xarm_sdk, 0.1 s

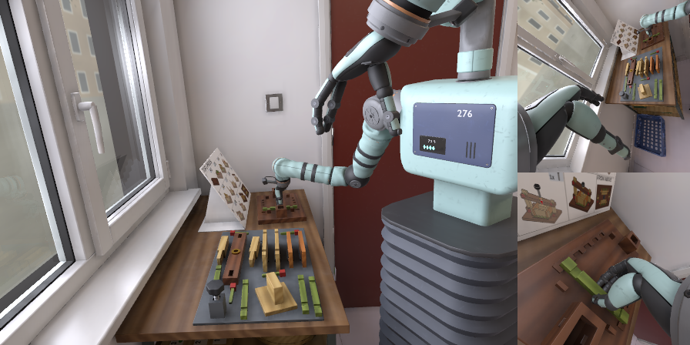R 161 -684 40, 10 16 -98, -40 -90 -19, 11, tips 11 27 105, 19 51 104, 3 51 103. L 479 139 494, 0 0 -100, -34 94 0, 81, tips 13 10 103, 18 -89 104, 3 -90 105. Base. Camera 772 461 557, -40 -88 -27, -90 43 -8
right.set_servo_cartesian([160.8, -683.8, 40.1, -169.1, -1.6, -24.5])
right.set_gripper_position(121)
right.move_thumb(11.1, 26.5, 104.7)
right.move_index(18.6, 50.6, 104.0)
right.move_middle(3.1, 50.5, 102.9)
left.set_servo_cartesian([479.2, 138.8, 493.8, 179.9, -0.1, -160.1])
left.set_gripper_position(850)
left.move_thumb(12.7, 10.3, 103.3)
left.move_index(17.8, -89.0, 104.3)
left.move_middle(3.4, -89.5, 105.2)
base.move(0.0, 0.0, 0.0)

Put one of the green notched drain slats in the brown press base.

right.set_servo_cartesian([160.5, -683.3, 39.2, -171.6, -1.4, -24.4])
right.set_gripper_position(0)
right.move_thumb(11.6, 38.8, 101.2)
right.move_index(18.6, 45.6, 102.3)
right.move_middle(3.5, 45.2, 100.5)
